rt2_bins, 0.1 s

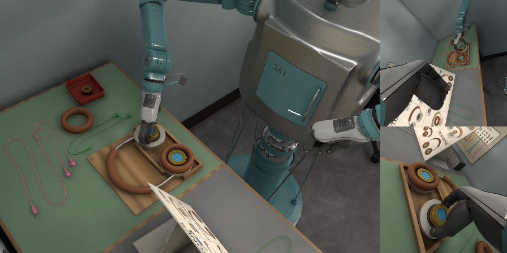R 456 -259 43, -1 -1 -100, 87 50 -1, 67, tips 15 5 124, 21 87 125, 4 88 125. L 386 202 309, 0 0 -100, -57 82 0, 0, tips 21 -44 80, 18 -45 123, 6 -44 75. Base. Camera 1004 285 969, -53 -38 -75, -67 73 10

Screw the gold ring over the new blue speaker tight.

0 128 128 128 128 127 152 75 128 128 128 128 128 128 128 128 128 128 128 128 128 128 128 255 128 128 128 128 128 128 128 128 128 128 128 128
